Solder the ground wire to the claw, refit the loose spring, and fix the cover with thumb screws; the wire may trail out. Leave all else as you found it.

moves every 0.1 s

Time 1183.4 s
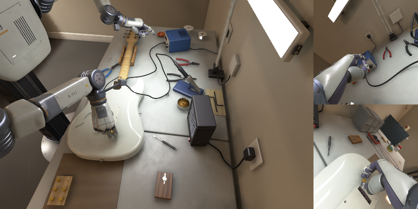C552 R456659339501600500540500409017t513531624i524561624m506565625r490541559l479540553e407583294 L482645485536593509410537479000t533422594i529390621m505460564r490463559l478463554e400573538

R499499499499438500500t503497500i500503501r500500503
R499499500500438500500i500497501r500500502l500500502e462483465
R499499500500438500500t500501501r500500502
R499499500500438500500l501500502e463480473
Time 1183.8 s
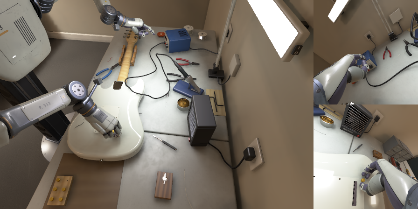C552 R455659338500600500593500463019t516529624i524563626m506563625r490540563l478539557e394576281 L482645485536593509410537479000t533422594i529390621m505460564r490463559l478463554e400573538

R499499500500437499500t499502500r500500502
R499500500500440499500r500500502l500500502e482468492
R500499500500456499500
R501498500500473499500
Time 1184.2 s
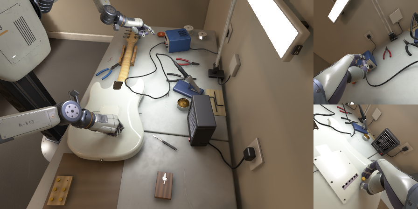C552 R455659338500600500594500534017t515531624i524563626m506563625r490540566l479539559e387566277 L482645485536593509410537479000t533422594i529390621m505460564r490463559l478463554e400573538

R500499500500484499500
R500500499500488500500
R500500499500488500500
R500500500500488500500
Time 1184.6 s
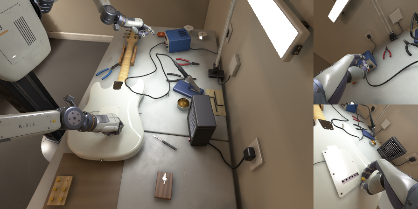C552 R455659338500600500586500551017t515531624i524563626m506563625r490540566l478539560e389559280 L482645485536593509410537479000t533422594i529390621m505460564r490463559l478463554e400573538

R500500500500488500500e511482514
R500500500500489500500e507489509
R501500499500489500500e502498502
R500501499500489500500e499507497
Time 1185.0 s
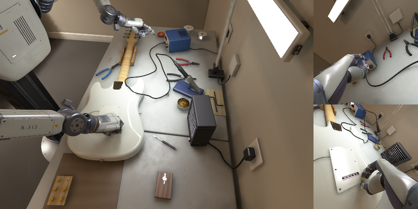C552 R455659338500600500577500563017t515531624i524563626m506563625r490540566l478539560e392554284 L482645485536593509410537479000t533422594i529390621m505460564r490463559l478463554e400573538

R500501500500484500500e489528483
R500500501500477500500
R500500500500471500500
R499499498500469500500
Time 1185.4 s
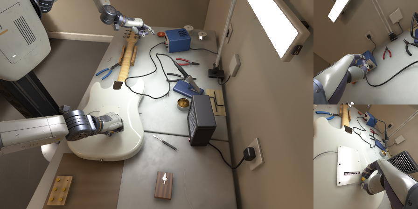C552 R455659338500600499559500581017t515531624i524563626m506563625r490540566l478539560e387568277 L482645485536593509410537479000t533422594i529390621m505460564r490463559l478463554e400573538

R500500499500461500500e503535499
R500500500500451500500
R501500501500442500500e529525520
R501500500500439500500
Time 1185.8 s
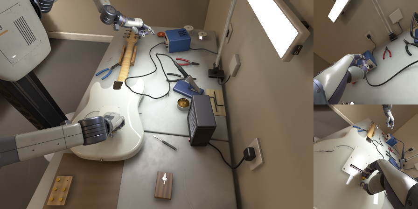C552 R455659338500600499505501600017t515531624i524563626m506563625r490540566l478539560e391581279 L482645485536593509410537479000t533422594i529390621m505460564r490463559l478463554e400573538

R501500500500438500500e541510535
R500500500500438500500
R500500501499439500500e540501542
R500501500499439500500
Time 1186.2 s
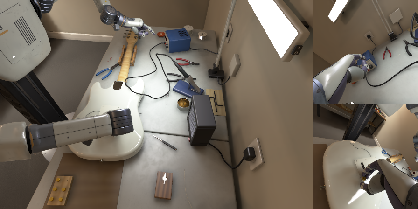C552 R455659338501600501433500575017t515531624i524563626m506563625r490540566l478539560e405584292 L482645485536593509410537479000t533422594i529390621m505460564r490463559l478463554e400573538

R501501500498439500500e530495540
R500501500498439500500
R501500500498439499500e520489531
R501500499499439499500
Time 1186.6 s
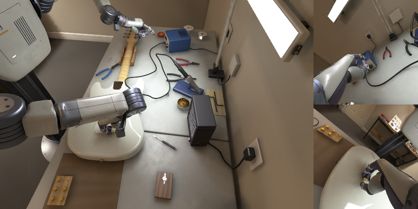C552 R455659339500600501400500506017t515531624i524563626m506563625r490540566l478539560e415583305 L482645485536593509410537479000t533422594i529390621m505460564r490463559l478463554e400573538

R501500499499454499500
R500500499499475500500
hold
hold
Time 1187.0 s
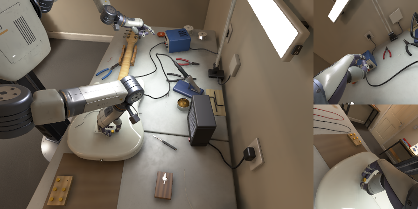C552 R456659338500600501406500466017t515531624i524563626m506563625r490540566l478539560e417581308 L482645485536593509410537479000t533422594i529390621m505460564r490463559l478463554e400573538

hold
R499501501499501500500t500504500i500494500m500495500
R499501502499502500500
R499501502500503500500i500493500m500495500
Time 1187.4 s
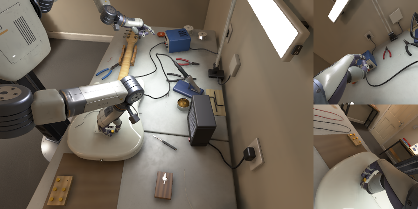C552 R455659339500600500406500467010t515533624i524558626m506559626r490540566l478539560e418581309 L482645485536593509410537479000t533422594i529390621m505460564r490463559l478463554e400573538

R500501501500503500500t500504500i500493499m500494499
R500500500500503500500i500493499m500499499
R500500500500506500500t500502500e500497500
R500500500500523500500t500504498i499499499m500497498
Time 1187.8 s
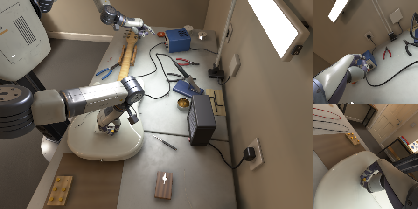C552 R455659339500600500404500471005t515535625i524552626m507558625r490540566l478539560e417581308 L482645485536593509410537479000t533422594i529390621m505460564r490463559l478463554e400573538

R500500500500543500500t501508497i498498499m499494498r500500497l501500497
R500500499501557500500m499493498e486509476
R500500500501560500500i499497499r500500497
R500500500501560500500i499496498r500500497l501500497
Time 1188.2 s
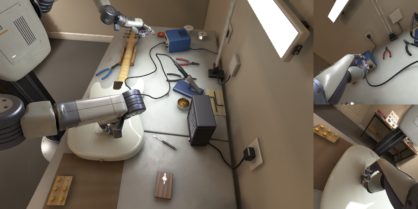C552 R455659339500600500405500532003t516537623i523553625m506557625r491540563l479539557e413583301 L482645484536593509410537479000t533422594i529390621m505460564r490463559l478463554e400573538

R500500500500560500500t500507498i499495498e471502462
R500499500500560500500t500506498i499496499r499500497l500500498
R500499500500560500500t500507498r499500497l500500498e462494460
R500500500500561499500t500509497i499495498m500493497l500501498
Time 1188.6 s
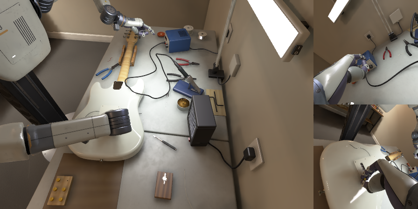C552 R455659339500600499455500589002t516537624i524552626m506557625r490540559l479539554e401584287 L482645485536593509410537479000t533422594i529390621m505460564r490463559l478463554e400573538

R501500499500561499500t500510497i499494498r500501498l500501498e460487466
R501499499500559499500
R501499499501556499500m500492497r500501499l500501499e472473481
R501500500501545499500t499510497i498493497r500501499
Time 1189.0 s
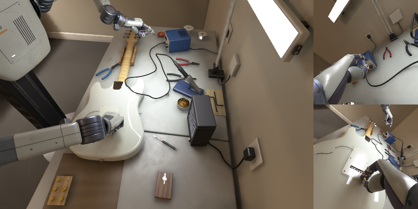C552 R454659339499600499529501596001t516538624i525552626m506557625r490541557l479540552e388578277 L482645485536593509410537479000t533422594i529390621m505460564r490463559l478463554e400573538

R501500500500531499500
R501500500499521499500
R501500499499518499500t500511496i498495498r500501499l500501499
R501500499500517499500e508468511
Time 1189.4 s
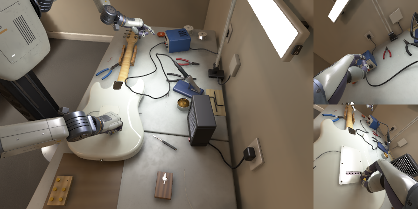C552 R454659339500600500560500580001t515537624i524551625m507556626r490542556l478541551e386569276 L482645485536593509410537479000t533422594i529390621m505460564r490463559l478463554e400573538

R502500499499517500500e515462519
R501500499499516500500e519457525
R500500499499514501500
R500500499500512500500e504490506
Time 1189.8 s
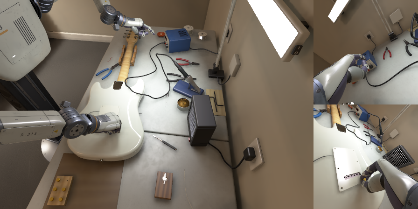C552 R454659339500600500575500566001t515537624i524551625m507556626r490542556l478542551e392555283 L482645485536593509410537479000t533422594i529390621m505460564r490463559l478463554e400573538

R500500500499511500500
R500500499500512500500t501508497i499497499m499494497r499501500
R501500498500512500500
R501500499500512500500t501508498
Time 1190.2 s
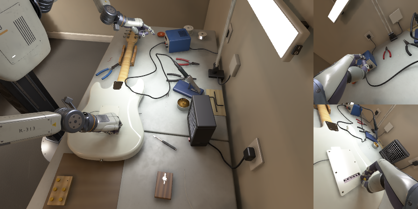C552 R454659339500600501584500554001t515537624i524551625m506556626r490543556l478542551e388563279 L482645484536593509410537479000t533422594i529390621m505460564r490463559l478463554e400573538

R501500499499511500500t501509497i498496498m500493497
R501500499499511500500t501511497i498495498
R501500499500511500500t501508498i498497499m500494498
R501500499500512500500t501510497i498496498
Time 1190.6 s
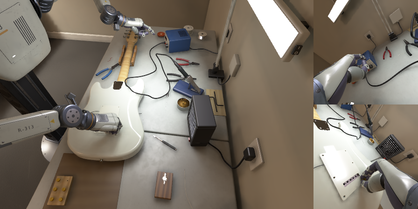C552 R455659339500600500591500541002t515537624i524551625m506556626r489543556l478542551e385569276 L482645485536593509410537479000t533422594i529390621m505460564r490463559l478463554e400573538

R500500499500519500500t501512496i498494498m500493497
R500500499499536500500e505522501
R501500499499551500500
R501500499500559500500t500508498i498495498m499494497e529523519
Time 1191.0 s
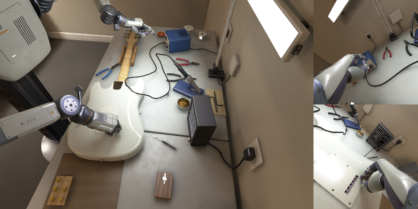C552 R455659339500600500600500503002t515537624i524552626m507556626r489543556l478542551e387577276 L482645485536593509410537479000t533422594i529390621m505460564r490463559l478463554e400573538

R501500499500561500500t501509497i498495498
R501500499500561500500t501511497i498495498m499493497e540517532
R500500499500561501500t501513496i499494498m500493497e540515536
R500500498499560501500e537511537
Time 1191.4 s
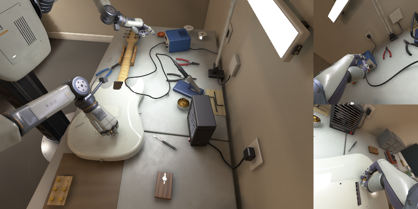C552 R455659340501600501573500431002t515536624i524551625m506555626r489543556l478542551e400584286 L482645485536593509410537479000t533422594i529390621m505460564r490463559l478463554e400573538

R500500499499560501500
R500500499499561501500e528515536
R500500499500551500500e520506527
R500500499500530500500
